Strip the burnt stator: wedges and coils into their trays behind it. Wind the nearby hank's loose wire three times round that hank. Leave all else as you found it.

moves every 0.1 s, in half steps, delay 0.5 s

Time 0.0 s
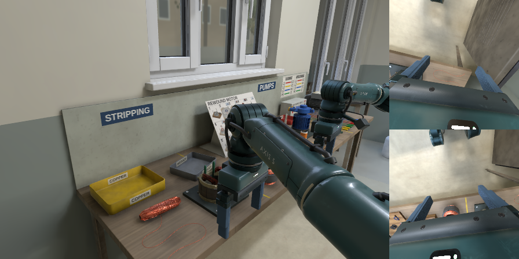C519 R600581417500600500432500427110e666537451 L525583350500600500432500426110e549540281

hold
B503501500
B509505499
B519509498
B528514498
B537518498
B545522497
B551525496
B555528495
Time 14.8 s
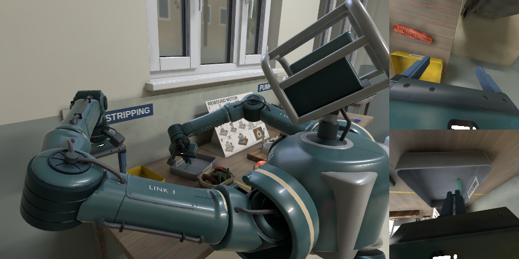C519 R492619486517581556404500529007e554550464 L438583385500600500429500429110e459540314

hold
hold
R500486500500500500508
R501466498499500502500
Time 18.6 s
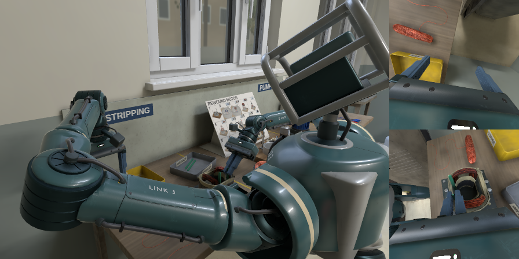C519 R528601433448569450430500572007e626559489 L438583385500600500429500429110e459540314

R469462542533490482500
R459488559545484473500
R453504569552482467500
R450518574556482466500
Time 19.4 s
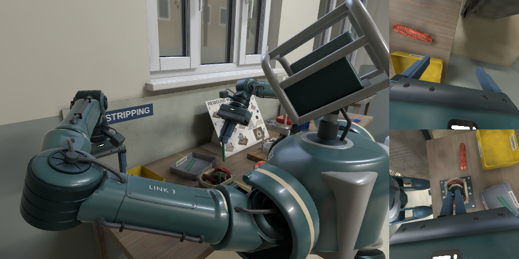C519 R522575442462585464424494565007e612542487 L438583385500600500429500429110e459540314

R449594580558482466500
R448596576556482468500
R453594569551482471500
R465592551538486479500
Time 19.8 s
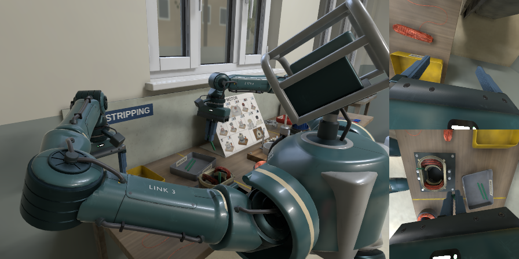C519 R511581457489599498414491551007e589533479 L438583385500600500429500429110e459540314

R477590532523490486500
R490578517
R497564507504498499500
R500544500
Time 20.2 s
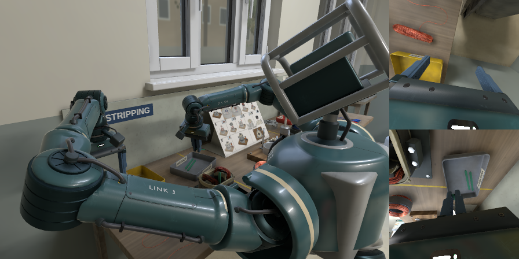C519 R500600473511592538407496537007e567537470 L438583385500600500429500429110e459540314

R500528498500498500513
R500514500
hold
hold
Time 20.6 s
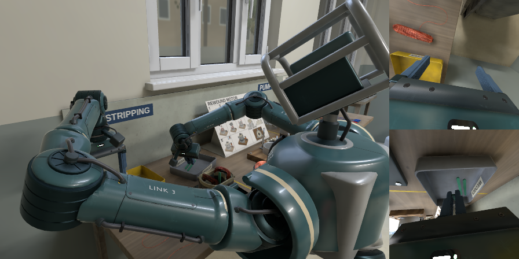C519 R495618481517581556404500529007e555548464 L438583385500600500429500429110e459540314

hold
hold
R500486500500500500508
R501466498499502502500
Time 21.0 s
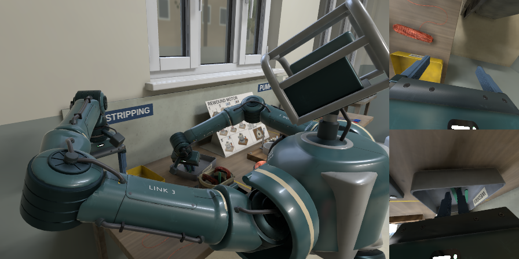C519 R495624481517581556404500529019e554552464 L438583385500600500429500429110e459540314

R508438484489504507500e525456509
R517416467478508513500e543440518
R528404446464512521500
R538402427453516528500
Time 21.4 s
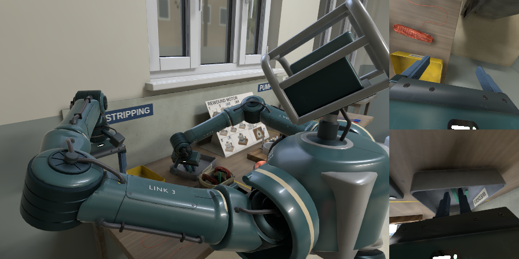C519 R495625481517581556404500529020e554552464 L438583385500600500429500429110e459540314

R542408416446518533500
R541418412444518534500
R541442412442518534500
R541468412442520534500
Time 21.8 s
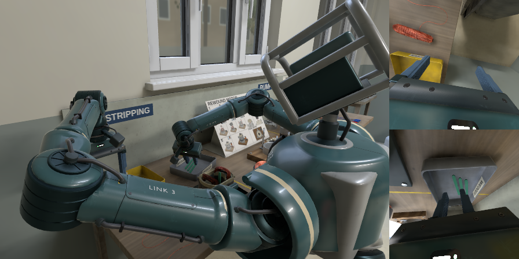C519 R496613478514586550405497532028e559543466 L438583385500600500429500429110e459540314

R541486414442520532500e595532543
R539494415442518532500
R539500413442518534500
R538506417444518532500
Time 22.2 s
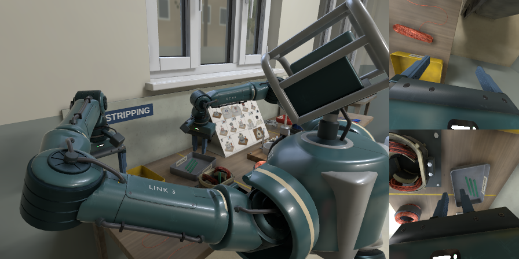C519 R505593461497599515411490545028e578535476 L438583385500600500429500429110e459540314

R530522429453516528500
R520540444464512521500
R510552463476506512500
R502556481489502505500e505524505
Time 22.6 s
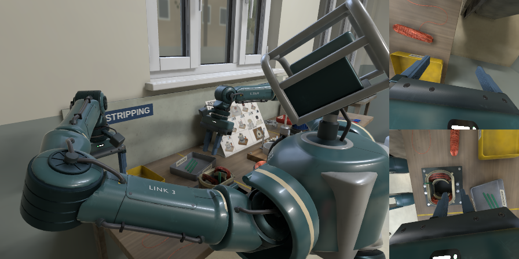C519 R513588443472593477421491560028e598541485 L438583385500600500429500429110e459541314

R496546493e495512503
R497530497500500500472
R500514498
hold
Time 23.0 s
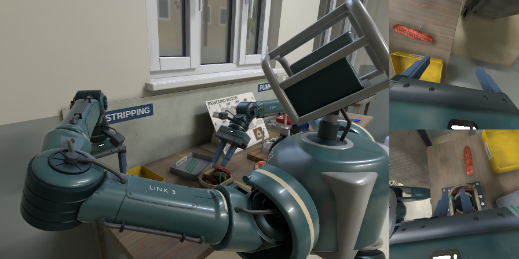C519 R520592428450573453430498571028e614553490 L438583385500600500429500429110e459541314

R500500500
hold
hold
hold
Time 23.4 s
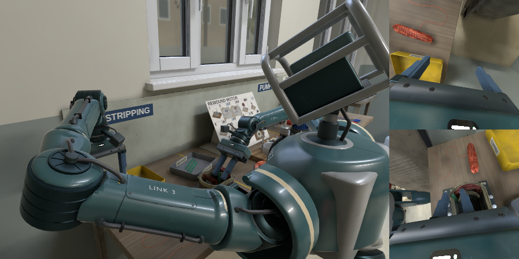C519 R520602425448569450430500572026e613557491 L438583385500600500429500429110e459540314

hold
R500486500
R500466500
R500436502
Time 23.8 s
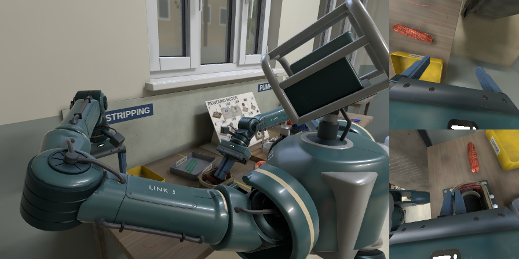C519 R520602425448569450430500572007e613558491 L438583385500600500429500429110e459540314

R500414502
R499404502502498500500
R494408510507496496500
R486436528520494489500e468448485
R480464544532490480500
R474488562544486471500
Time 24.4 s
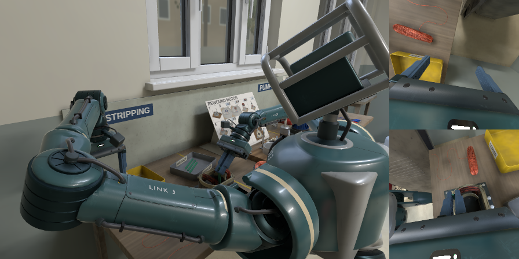C519 R520595425448569450431500572007e614555490 L438583385500600500429500429110e459540314

R468502573552482467500
R466516580556482466500
R466530582558482466500
R466552582558482466500e416472458
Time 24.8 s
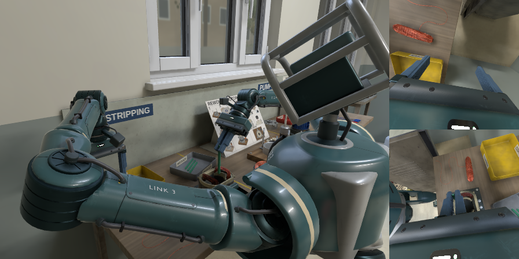C519 R519577428452575454429498570007e611546488 L438583385500600500429500429110e459540314

R465574584558480468500e416486458
R465588586558480468500
R465594584556482466500
R466596580554482469500
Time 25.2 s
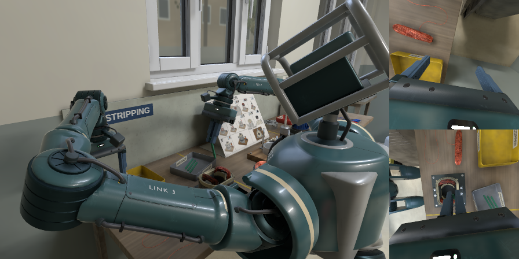C519 R512577443476595480419492559007e595536482 L438583385500600500429500429110e459540314

R468594573551482471500
R476592555538486479500
R484590535525492486500
R492580516
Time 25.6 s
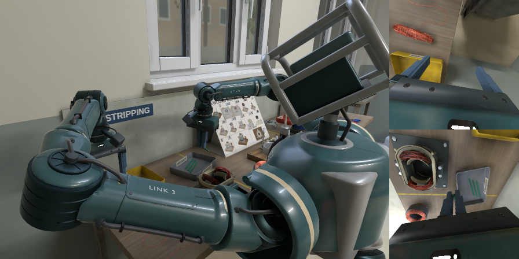C519 R505590460500598519410492543007e576533474 L438583385500600500429500429110e459540314

R497562505504498499500
R500542500
R500528500500498500513
R500514500
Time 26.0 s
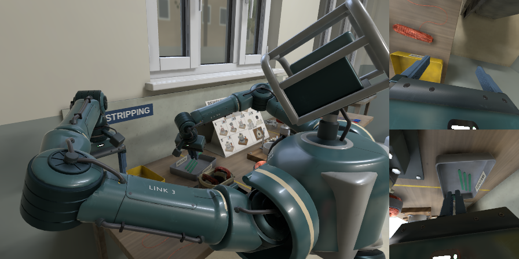C519 R498609475516584551405499531007e560541466 L438583385500600500429500429110e459540314

hold
hold
hold
hold
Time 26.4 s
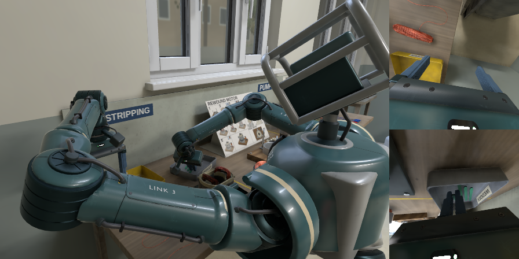C519 R497623477517581556404500529007e555549465 L438583385500600500429500429110e459540314

R499490496
R499476494
R498452492
R499428494
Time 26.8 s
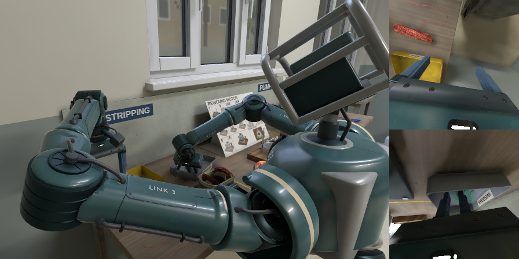C519 R497625477517581556404500529020e555550465 L438583385500600500429500429110e459540314

R499408496
R500396498e518444488
R500392500
R500398500
R500418500
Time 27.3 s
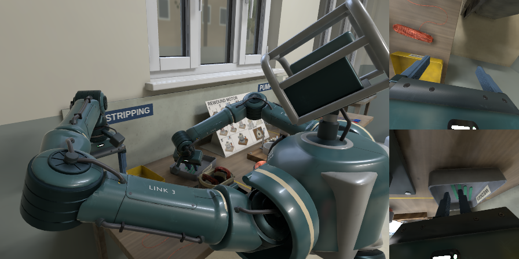C519 R497619476517581556404500529020e555547464 L438583385500600500429500429110e459540314

R500440500
R500466500
hold
hold
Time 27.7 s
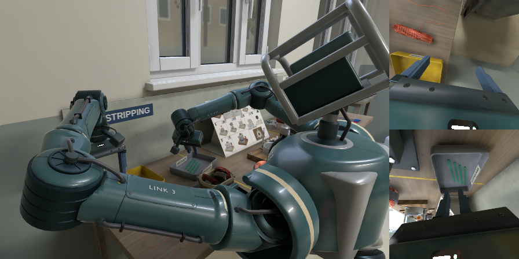C519 R497598475517581556404500529020e559536462 L438583385500600500429500429110e459540314

hold
hold
B499499500
B495496500
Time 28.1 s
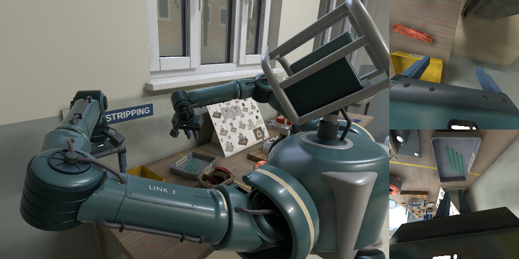C519 R497584475517581556404500529020e561531460 L438583385500600500429500429110e459540314

B487489500
B478481500
B471474500
B467470500
B464468501
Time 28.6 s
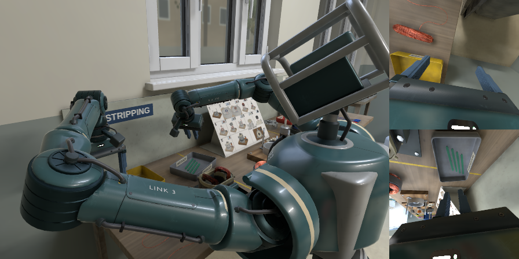C519 R497584475517581556404500529020e561531460 L438583385500600500429500429110e459540314

B465468501
B468471500
B474477500
B481484500
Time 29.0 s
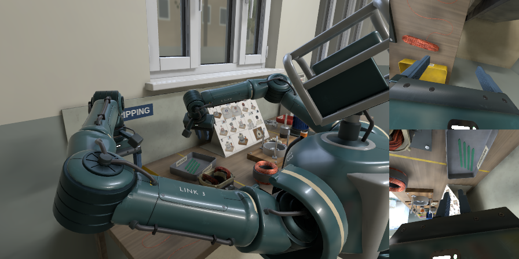C519 R510584474517581556404500529020e572531459 L451583384500600500429500429110e470540314

B491492500
hold
hold
hold
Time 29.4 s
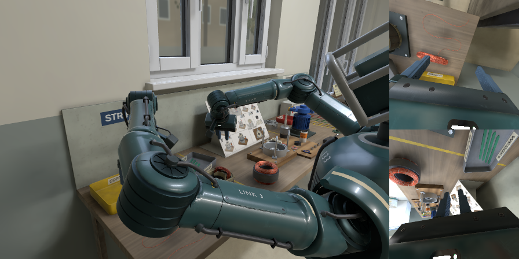C519 R530584473517581556404500529020e592531458 L471583383500600500429500429110e490540312

hold
hold
hold
R506500501495504505524 L511504514502500500460
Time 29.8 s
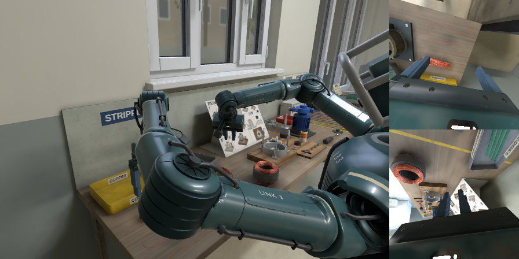C519 R534585473517581556404500529020e599531458 L475583383500600500429500429110e497540312

R517498502487510513500 L524508533503500497460
R530498505477518526500 L546516563503500495460
R539496507469526536500 L562524586504500493460e493486559
R545494508463530542500 L573526600508502492460e496484571
R547492507461532544500 L576526603508502492460e498488577
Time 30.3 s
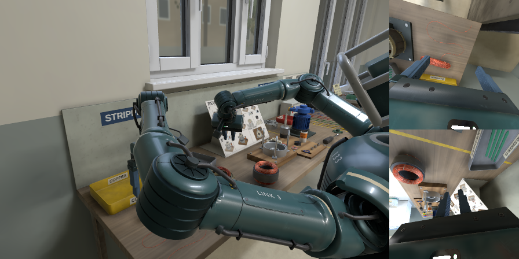C519 R534584473517581556404500529020e598531458 L475583382500600500429500429110e496540312

R547492507461532544500 L578530605508500492460e501492582
R547490507459532545500 L576534605508500492468e504498585
R547490509459532545500 L570540594508500492500e505506581
R545488510461532544500 L560544580509500494500e504512571
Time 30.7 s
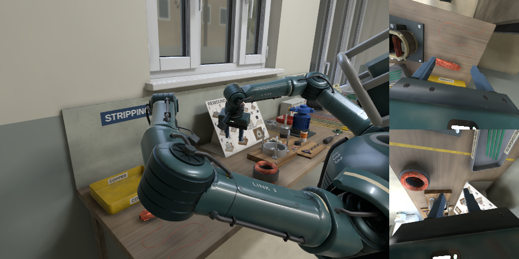C519 R540584473508590542410489541044e609530466 L484587395503600503429504429080e495539320

R544486510461532544500 L540538554505500497500e503512547
R544484512461530544500 L519528528503500497500e502510524
R546484512461530544500 L506514509
R546482512461532544500
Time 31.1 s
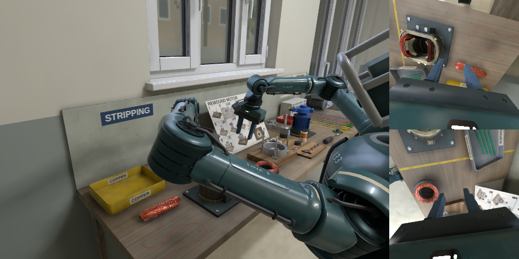C519 R550582475483597515428478566044e633534479 L500593417509599508429512430044e495537338

R544482514463530542500
R539484515468526536500
R528488512475518526500
R515492505485510516500
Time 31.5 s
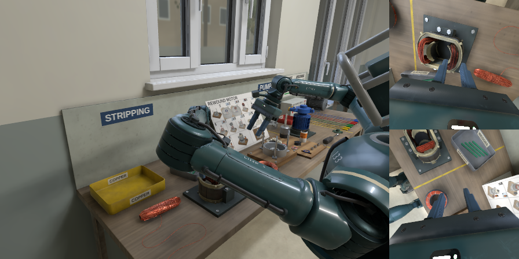C519 R559579477453588495454480586044e660544484 L509601429512599512430517431030e496539349

R507498503
R502500501498502500500
hold
hold
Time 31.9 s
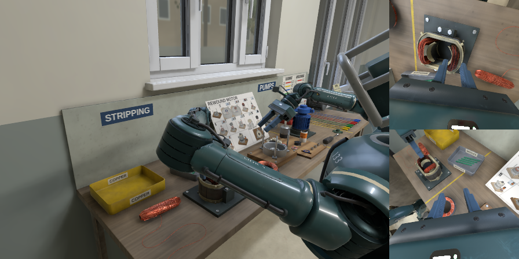C519 R569575480427567487478495597044e682557480 L510601429513598512430518431030e496539349

L502512501
L505522503
L507522503
L504514501
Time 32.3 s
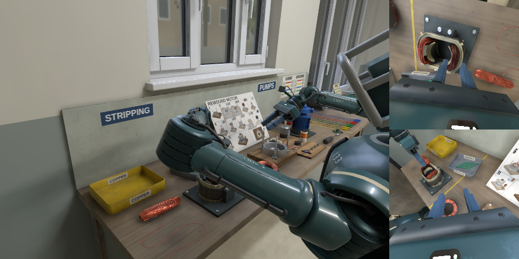C519 R571574481421560487483500599044e687560478 L510601429513598512430518431030e496539349

L502506500
hold
L500502500500500500470
hold
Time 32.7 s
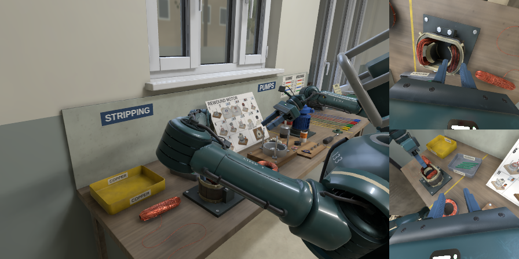C519 R571574481422561487483500599044e686560478 L510604430513598512430518431030e496540349

hold
hold
hold
hold
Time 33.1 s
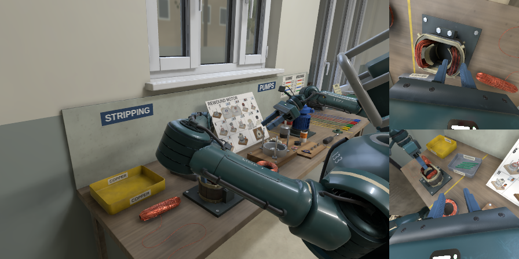C519 R571574481422561487483500599044e686560478 L511605430513598512430518431030e496541350

hold
hold
L500496502
L500490502
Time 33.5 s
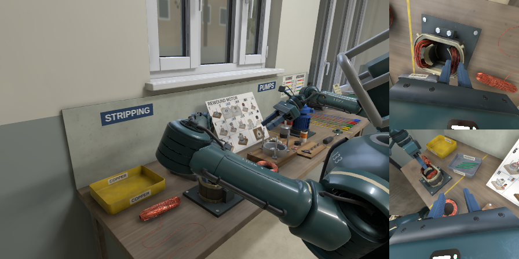C519 R571574481422561487483500599044e686560478 L510605430512599512430517431016e496541349

L500478502
L500460502
L500436500
L500424500e514468497
L498414500e516464498
L494412501499504502500e517468502
L477430507497512507500e516478515
L457452516499522513500e516486525
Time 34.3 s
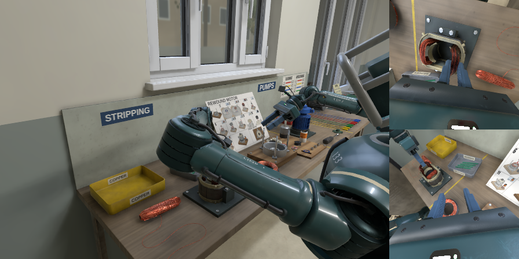C519 R571574481422561487483500599044e686560478 L511600430513598512430518431016e496539349

L430476525499536521500e513498538
L409492532496546528500e512508551
L396502537495552530500e513512556
L388506541495554532500e516516558
